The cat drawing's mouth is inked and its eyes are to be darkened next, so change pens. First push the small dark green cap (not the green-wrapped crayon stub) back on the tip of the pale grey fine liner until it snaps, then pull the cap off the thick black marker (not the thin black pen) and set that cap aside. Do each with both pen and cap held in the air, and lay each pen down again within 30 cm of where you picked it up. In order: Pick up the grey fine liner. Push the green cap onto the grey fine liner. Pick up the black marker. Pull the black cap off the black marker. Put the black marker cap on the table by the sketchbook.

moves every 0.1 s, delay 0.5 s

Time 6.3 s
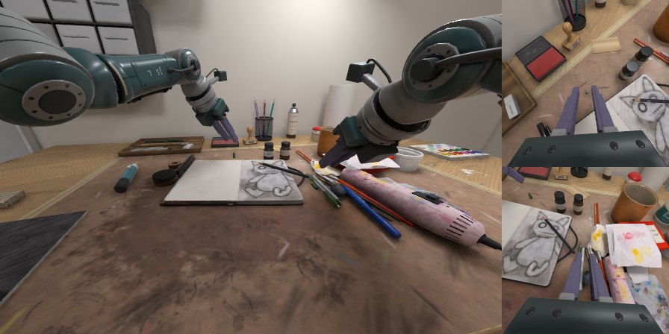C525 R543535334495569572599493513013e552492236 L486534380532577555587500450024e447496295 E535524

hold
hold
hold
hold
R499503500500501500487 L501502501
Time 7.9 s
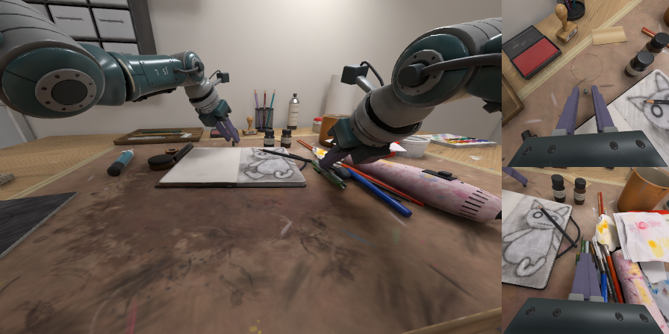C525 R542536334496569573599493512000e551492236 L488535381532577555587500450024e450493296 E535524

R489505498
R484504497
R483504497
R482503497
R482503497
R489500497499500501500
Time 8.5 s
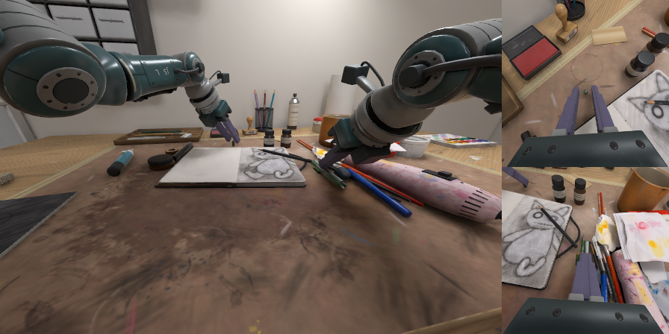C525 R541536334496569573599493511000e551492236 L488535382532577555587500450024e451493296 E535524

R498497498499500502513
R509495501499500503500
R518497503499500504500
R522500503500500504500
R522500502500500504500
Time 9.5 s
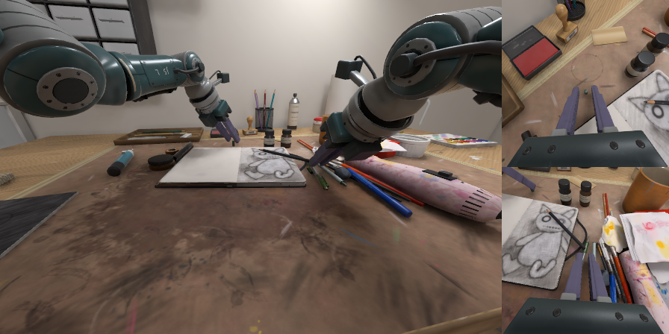C525 R540535334493569572599499511013e551491236 L488535382532577555587500450024e451493296 E535524

R500504500 L500502500
R500507500 L500505500
R499509500 L500506500
R499508500 L500506500
R500505500
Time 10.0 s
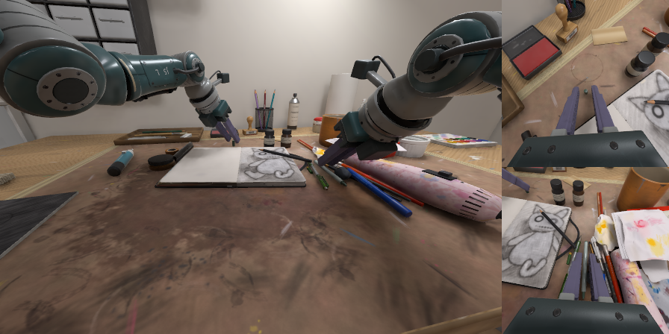C525 R542535334492569571599500511013e551490236 L488535382532577555587500450024e451493296 E535524

R501503500
hold
R500501500500499500487 L500500500500500500476
hold
R500501500500500500500
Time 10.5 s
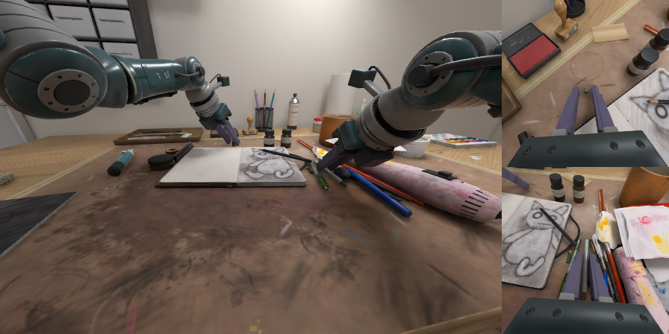C525 R542538334492569572599500512013e550492236 L488537382532577555587500450024e451493296 E535524

hold
hold
hold
hold
hold
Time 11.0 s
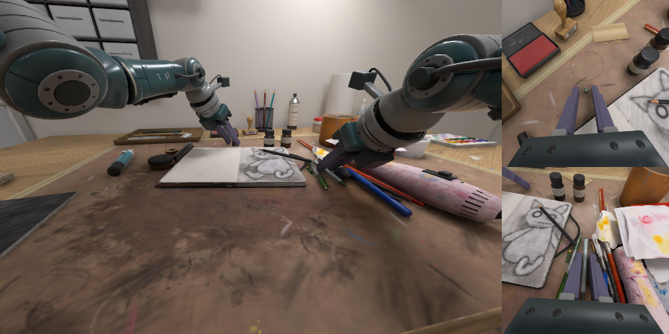C525 R542538334491569572599500512008e550491236 L488537382532577555587500450017e451494296 E535524

R500487499 L500487499501500500500
R500475499500501501500 L501475497502502500500
R499472499499504504500 L504471489506506499500
R497479499499507507500 L507477481509510498500
R496485497499510510500 L508482474512513498500
R495488496499512511500 L509483472512515498500
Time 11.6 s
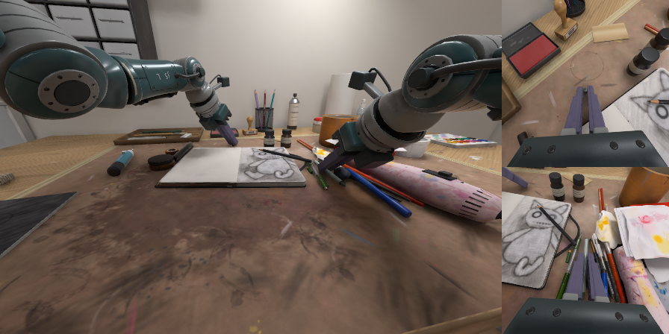C525 R542537334491569572599500512007e551491236 L488536382532577556587500450008e451494296 E535524

R496490497499512512500 L510483471513516498500
R496490497499512512500 L510483471513516498500
R496490497499512512500 L510483471513516498500e472507485
R495490496499513512500 L510483470514517498500
R495490497499513512500 L510483470514516498500
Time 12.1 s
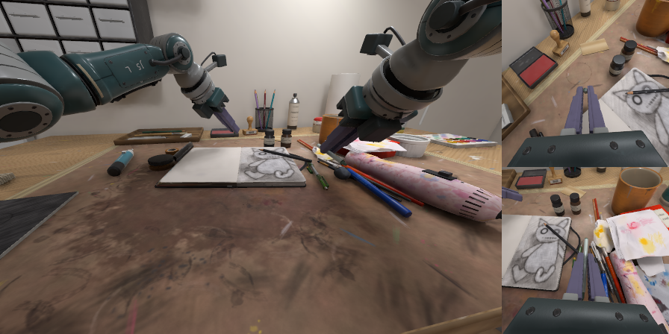C525 R541526333492570571599513499007e554488236 L491524372543566561577508437008e436500291 E535524

R496490497499512512500 L510482470513516498500
R496490497499512512500 L510482470513516498500
R496490496499512512500 L510482470514516498500
R495490496499512511500 L510483469514516498500
R496490497499513511500 L510483469513516498500
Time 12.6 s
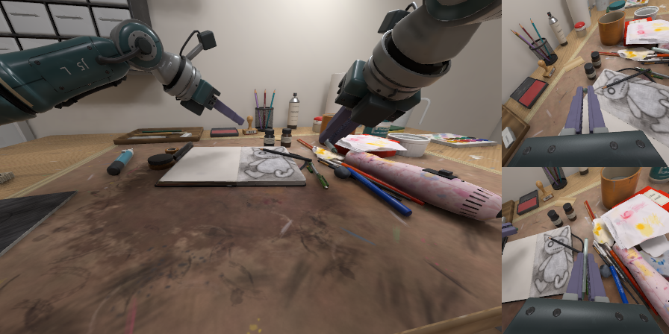C525 R539521332493569572592533477007e556488235 L496515358561550561558523422008e421502284 E535524

R496490497499513512500 L509483469513515498500
R495490497499512512500 L509483469513515498500
R495490496499512512500 L509483469513515498500
R495490497499512512500 L509483469514516498500e492497492
R496490497499512512500 L509483469514516498500e496504492
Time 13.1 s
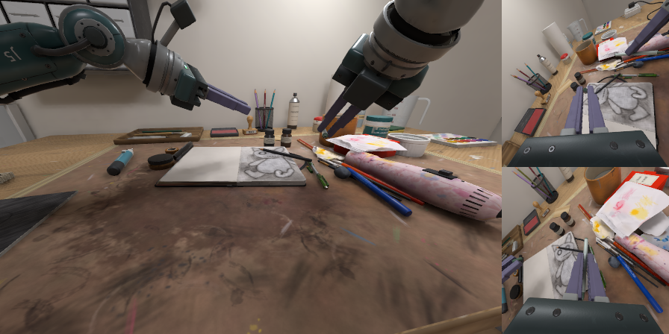C525 R537516330494569572576550458007e556488235 L501506342578535552537541416008e411498278 E535524

R496490496499512511500 L509484468514516498500e499509493
R496490496499513512500 L509484467513515498500e502512494
R496490497499513512500 L508484467513515498500
R495490497499512512500 L508485470513515499500
R496490497499512511500 L509487474512514499500
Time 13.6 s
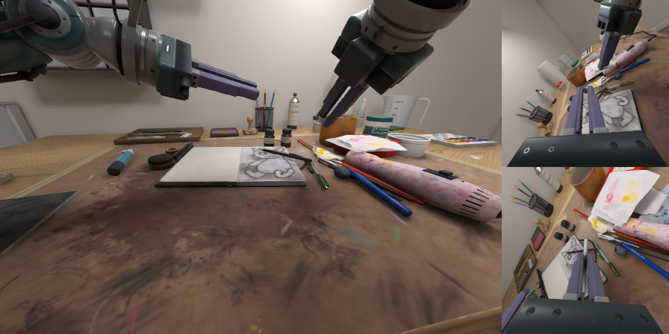C525 R535511328495570572553563443007e555487235 L505498326591522536517559421008e406496273 E535524

R496490497499512512500 L511493483509511499500
R496491497499511511500e500493502 L513499493506507499500
R497494497499507507500 L514506504504504499500
R499497499499503503500 L514508510
L510507508500500500500
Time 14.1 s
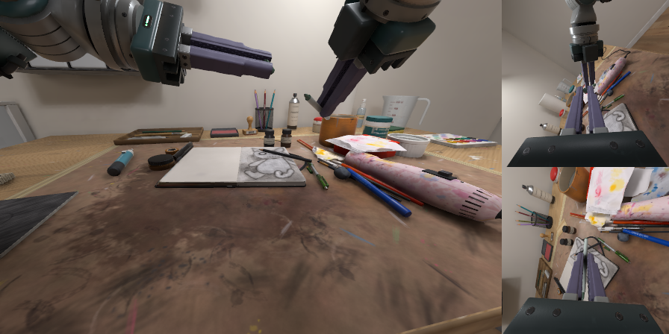C525 R532506326496570571526570433007e553486236 L509490311598514516500575434008e408501272 E535524

hold
hold
hold
L502501502
L504502503
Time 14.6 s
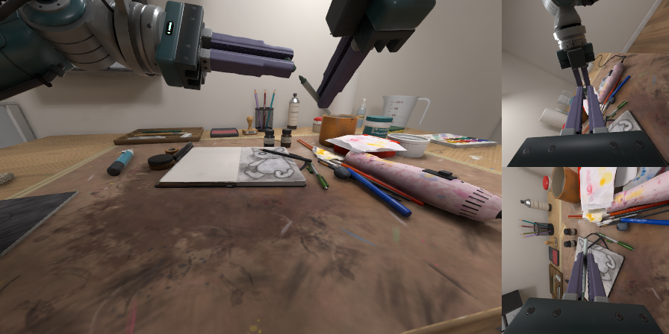C525 R531503325496571570510570430007e553484237 L516492312599512509496579439008e413504276 E535524

L506503504
L506504505
L506504505
L506504505
L505504505
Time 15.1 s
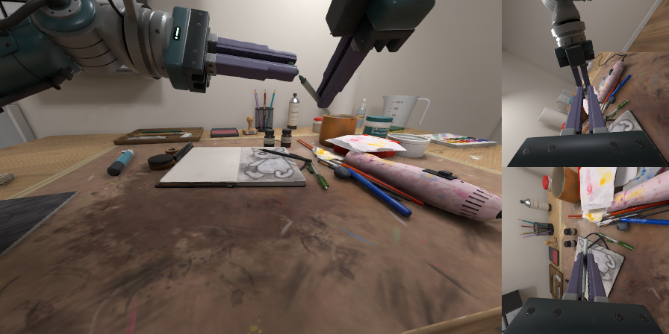C525 R531503325496571571511570430007e553484237 L516492312599512510497579439008e414504277 E535524

L505504505
L504504505
L505504505
hold
hold
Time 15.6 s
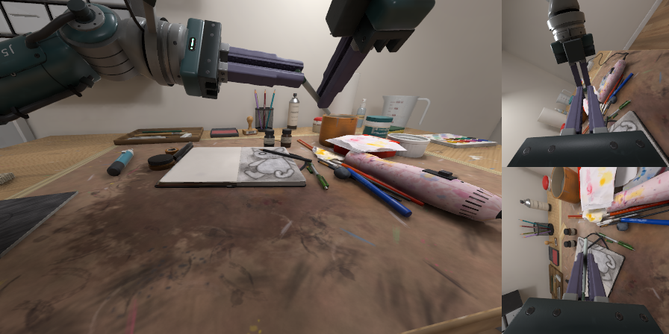C525 R531503325497571570510570430007e553484237 L519494315599512509496579439008e418506278 E535524

L499501501
L497499499
L498499499
hold
hold
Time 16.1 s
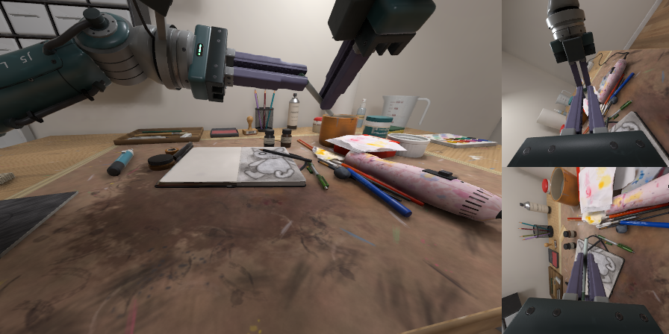C525 R533504326498571570510570430007e553484237 L521495315599511509496579439008e419507279 E535524

L500501500500500500512
hold
hold
hold
hold
hold
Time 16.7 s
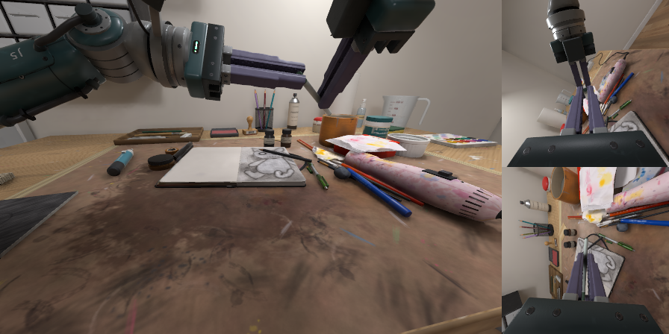C525 R532503325497571570510570430007e553484237 L520495315599512509497579439008e418506278 E535524

L497499500
R502501501 L483496497500499500500
R503503502500499499500 L468493494499498500500
R502504502501497497500 L466495498497495500500
R502505502501494494500 L471500505494492500500
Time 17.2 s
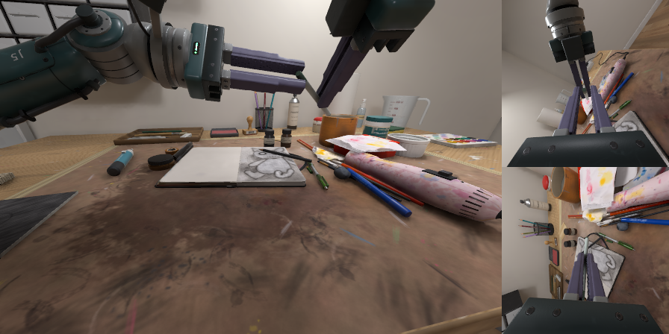C525 R531503325496571570511570430006e553484237 L520495315599512510497579439020e418506278 E535524

R504505503501492492500 L479504514491488499500
R504506503501491491500 L482508519489485498500
R503506502501491491500 L483509521488484498500
R502506502501491491500 L483510521488483498500
R503506502501492492500 L483509520489484499500
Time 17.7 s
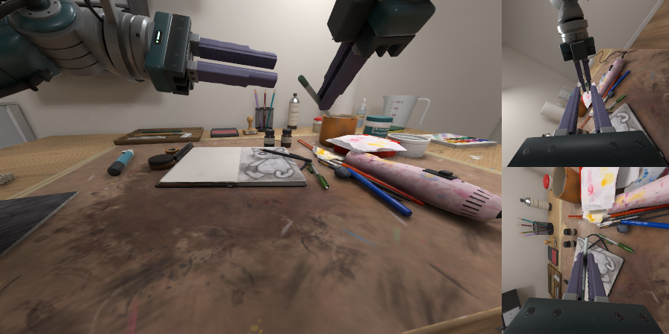C525 R532504326496570571516571431007e554485237 L508493315598512516501577436020e409504271 E535524

R503506503501491492500 L483509520489484499500
R503506502500491492500 L483509520488484499500e494495495
R503505502500491491500 L483510520488483498500e499503495
R503505502501491491500 L482510520488483498500
R503506503501491491500 L482510520488483498500
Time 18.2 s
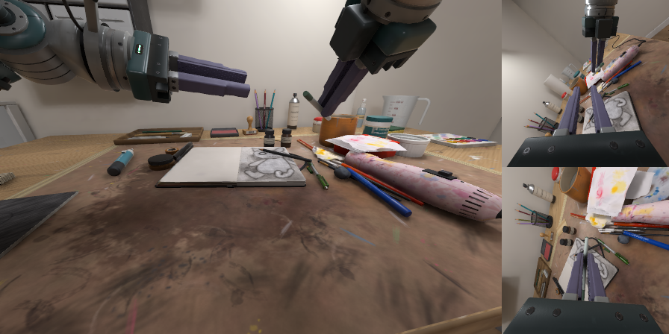C525 R534507327496570572537568436007e555485236 L499498324591515539522562425020e403500266 E535524

R503506503501491492500 L482511520488483499500
R502505503501491492500 L481511520489483499500
R502505502501491491500 L481510520489483498500
R503506502501492491500 L481510518489484498500
R503506502501492492500 L482511518488484499500
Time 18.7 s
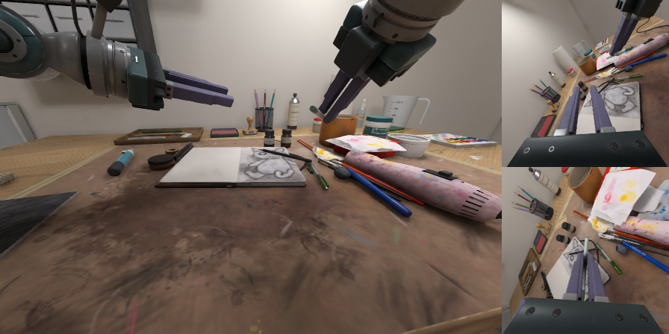C525 R535510329495570572557561445007e556485236 L490502334578523559545546423020e403503263 E535524

R503506502501491492500 L481511518488483499500
R503505503501491492500 L481511518488483499500
R503506503501491491500 L482511518489484499500
R503506502500491491500 L482511518489484499500e507496514
R503506502501491491500 L481511517489483499500
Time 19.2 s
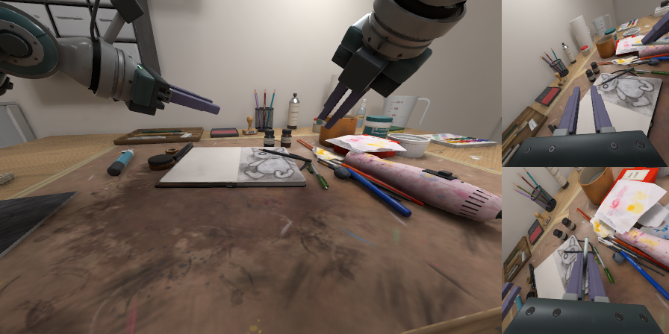C525 R536513330495569572573552455007e556485235 L481508344560534573566530432020e408509264 E535524

R503505502501491491500 L481511517488483498500
R503506502501491492500 L481511517488484498500
R502506503500491492500 L482511516489484499500
R503506503501491492500 L481511516489484499500
R502505502501492491500 L482510516489484499500
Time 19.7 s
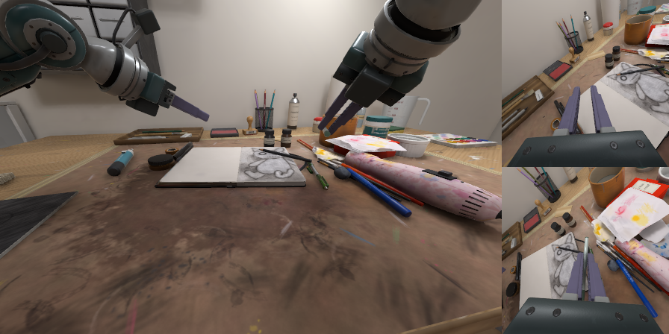C525 R538516331494569572586541469007e556485235 L471513353539548579584516449020e412509271 E535524

R503505502501492491500 L482511515488484499500
R503505503501491491500 L482511515488484499500
R503506503501491492500 L482511514489484499500
R503506502500491492500 L485513513491486499500
R502506502500491491500 L488517512493489499500
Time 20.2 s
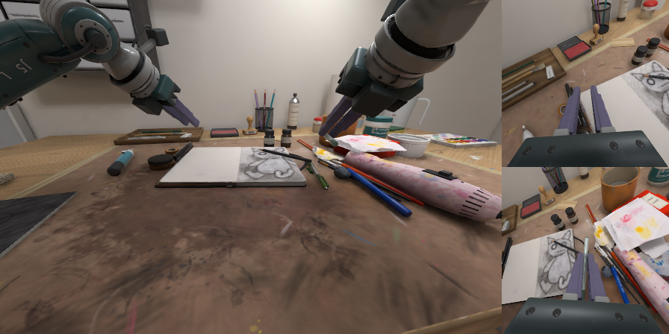C525 R539519332493569572595528483007e556486235 L462519361518563575596505472020e418506279 E535524

R502505502501491491500 L494524511496494499500e506498505
R503506502501492492500 L497526509498497500500e501500501
R503509501501492493500 L498519505
R502511502501493493500 L500507502
R501519501500495495500
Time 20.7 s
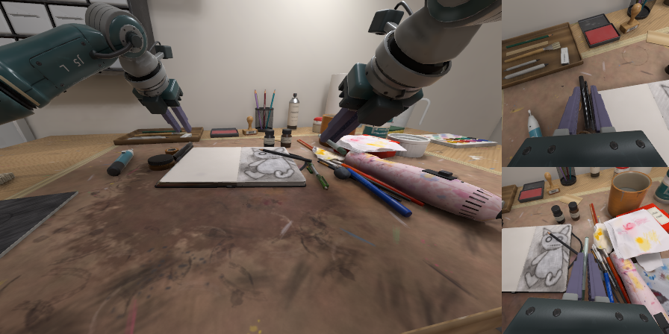C525 R541522334492569572599513499007e555485236 L454526368502576565600500497020e426503286 E535524

R501524500
R500519500
L500500500
hold
hold
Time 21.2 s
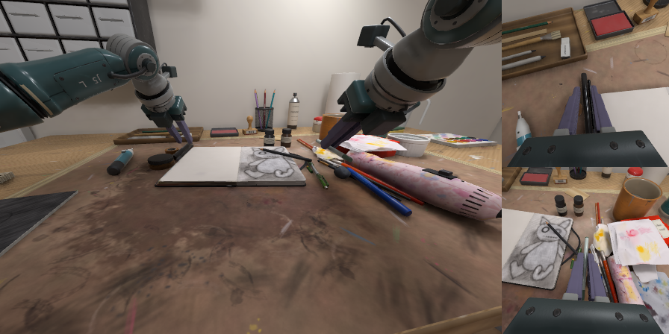C525 R542527334491569572599500511007e553487236 L453533371500577564600500499020e427503286 E535524

hold
R500503500 L499504500
R500507500 L499507500500499500500
R500509500 L499509500500498500500
R500509500 L498509500500498500500
R500508500 L495506500500495500500
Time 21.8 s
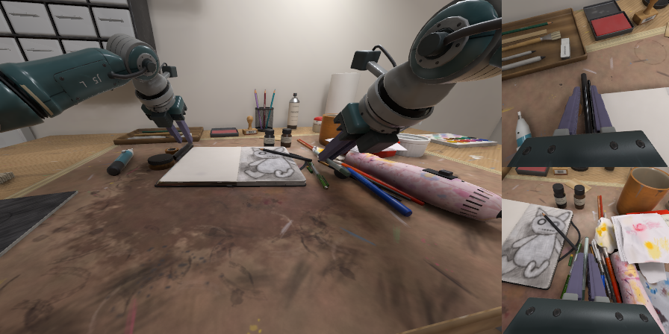C525 R542532334491569571599500512007e552488236 L453533371500577564600500499020e427503286 E535524

R500507500 L492502500500492500500e499498500
R500506500 L490501500500491500500e498496501
R500505500 L490502500500491500500e498495501
R500503500 L493503500e498497501
R500501500500500500510 L498505500e499498501
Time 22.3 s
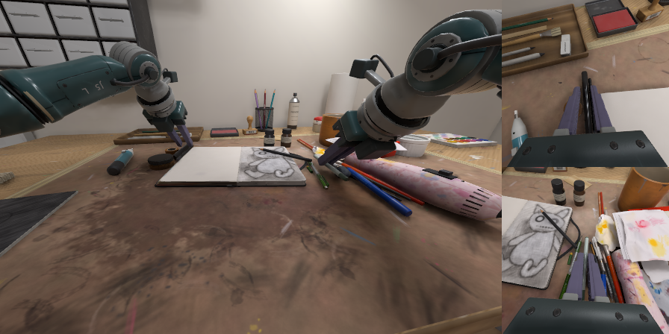C525 R542535335491569571599500512007e551490236 L452536371499577564600500502020e427504285 E535524

R500500499500500500506 L501507500
R500500499 L502508499
L502509499499500501481
hold
hold
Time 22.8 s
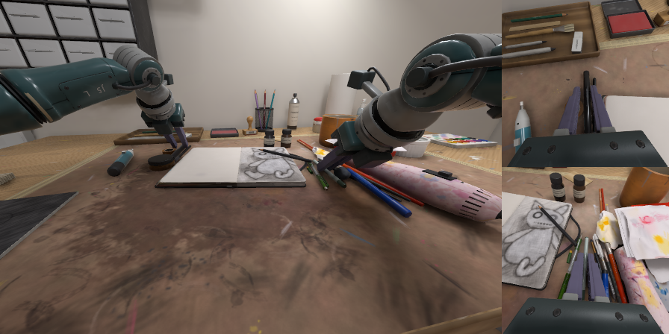C525 R542538335491569572599500512007e550491236 L448536371491576564599500514020e426503286 E535524

hold
hold
hold
hold
hold
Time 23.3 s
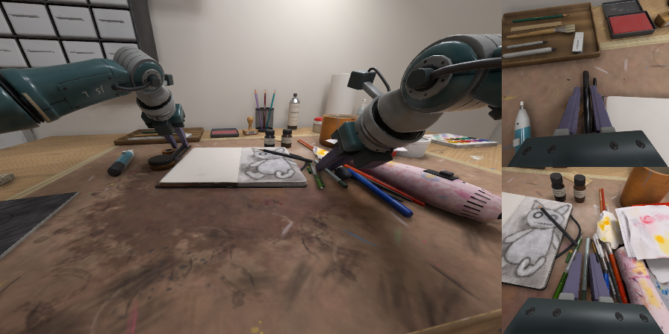C525 R542538334491569572599500512013e551491236 L449536371491576565599499514016e426503285 E535524

hold
hold
R501501498
hold
hold
